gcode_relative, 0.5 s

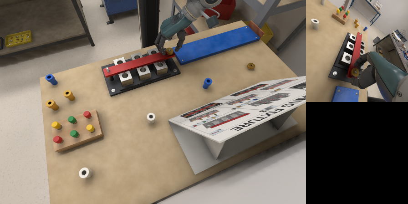R 514 -142 932, 0 1 -100, -21 -98 -1, 38, tips 15 20 125, 23 73 125, 7 73 126, -10 41 64, -21 39 58. Base. Camera 920 -376 1386, -43 17 -89, 37 93 0

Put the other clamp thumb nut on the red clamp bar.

G91 G1 X25.5 Y56.1 Z45.4 A-0.2 B-0.2 C17.8 S38.4
M100 (ring) 0.0 0.0 1.1
M100 (little) -0.1 -0.4 1.1
